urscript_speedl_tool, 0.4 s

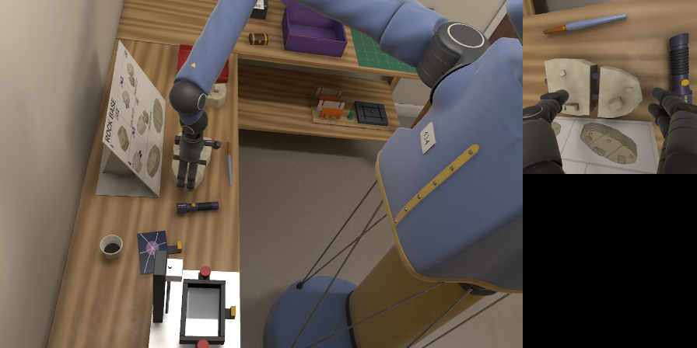R -5 1214 917, 1 98 18, -7 18 -98, 140, tips 0 -82 177, 15 80 178, -15 80 178. Base. Camera 1290, 15 79 59, 98 -18 0

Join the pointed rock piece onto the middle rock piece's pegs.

speedl(in_tool([0.000, -0.001, 0.064, -0.07, 0.00, 0.05]), a=5)
rq_move(41)
set_thumb([0.000, 0.012, 0.000])
set_index([0.000, -0.014, 0.000])
set_middle([0.000, -0.013, 0.000])
set_base([0.000, 0.000, 0.000])
